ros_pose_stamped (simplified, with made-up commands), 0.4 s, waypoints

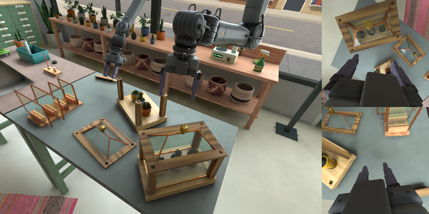R 226 -355 111, 61 12 -78, 19 -98 0, 44. L 421 159 296, 15 6 -99, 35 -94 0, 94. Base. Camera 874 334 607, -70 -36 -61, -51 86 8
right_pose: {position: {x: 0.2263, y: -0.3553, z: 0.1114}, orientation: {x: -0.940, y: -0.088, z: -0.329, w: 0.032}}
right_gripper: {position: 0.0441}
left_pose: {position: {x: 0.4211, y: 0.1591, z: 0.2965}, orientation: {x: -0.980, y: -0.179, z: -0.081, w: 0.015}}
left_gripper: {position: 0.0940}
base: {forward: 0.0000, left: 0.0000, turn_left: 0.000}

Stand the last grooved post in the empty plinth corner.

right_pose: {position: {x: 0.2083, y: -0.3883, z: 0.1010}, orientation: {x: -0.978, y: 0.074, z: -0.196, w: -0.017}}
left_pose: {position: {x: 0.4210, y: 0.1588, z: 0.2965}, orientation: {x: -0.980, y: -0.179, z: -0.081, w: 0.015}}
